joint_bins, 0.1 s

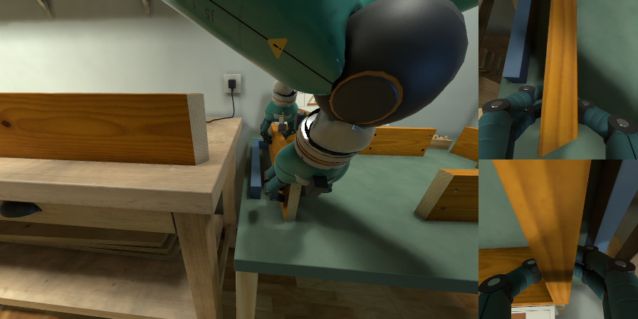R joints 103 35 -99 60 -104 52 153, 716 -122 72, 51 -4 -86, 9 100 0, 15, tips 0 -16 145, 12 16 146, -12 16 146. L joints 113 16 -103 102 -125 72 28, 450 -98 48, 56 -4 -83, -9 -100 -1, 15, tips 0 16 144, 12 -16 146, -12 -16 146. Torso joints 456. Base. Head 0 25. Camera 198 0 233, 91 0 -42, 0 -100 0

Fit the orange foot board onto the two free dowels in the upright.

128 127 128 127 128 128 128 1 128 128 128 128 128 128 128 128 128 128 129 128 129 128 128 128 1 128 128 128 128 128 128 128 128 128 128 128 128 128 128 128
